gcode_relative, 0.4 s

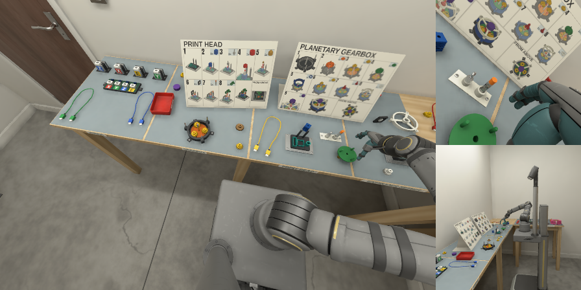R 407 -330 93, 0 0 -100, 98 -18 0, 81, tips 12 -13 102, 18 91 103, 4 91 104. Base. Camera 2 170 686, 46 9 -89, 19 -98 0

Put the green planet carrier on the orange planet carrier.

G91 G1 X0.4 Y-0.3 Z-3.1
